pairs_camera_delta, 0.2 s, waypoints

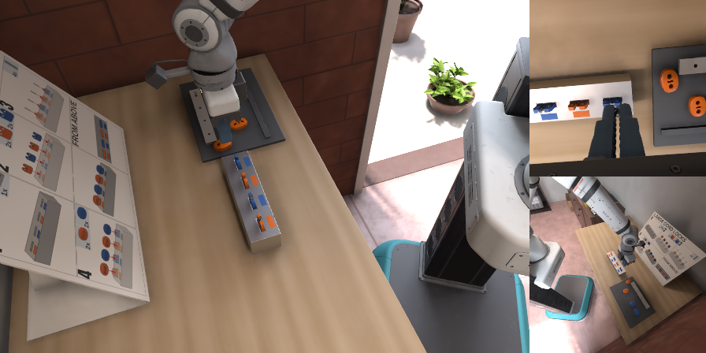R -71 -75 761, 5 63 78, -30 -73 61, 4. Base. Camera 664, -5 -63 -78

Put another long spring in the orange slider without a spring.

position x=+19 y=+39 z=-12 rotation rx=-0.3 ry=+0.1 rz=-0.1 grip=-4 | base forward=+0 left=+0 turn_left=+0.0
